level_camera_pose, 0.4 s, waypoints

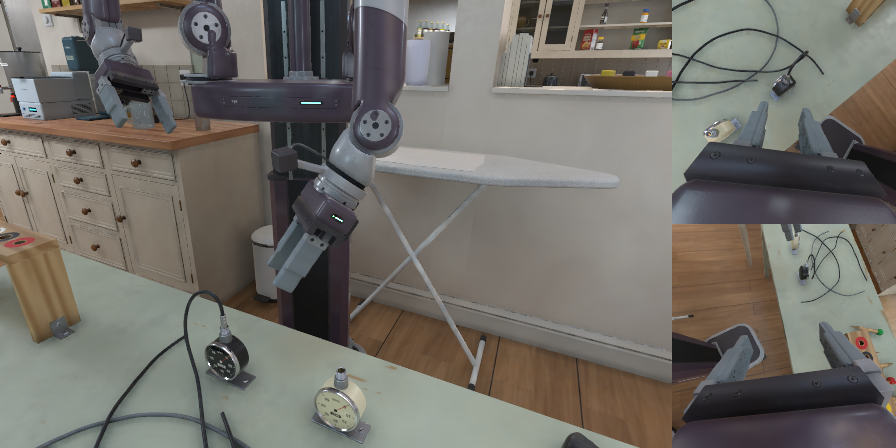R -368 99 767, 47 73 -49, -50 -23 -83, 94. L -71 256 460, -56 82 -16, -28 -1 96, 44. Base. Camera 418, 0 38 93, 100 0 0
R408525442547573451450477417094 L482564365444582484472499596044 B500500500

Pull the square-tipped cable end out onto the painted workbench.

R408525442548573451450476417094 L477570363445583491483500599044
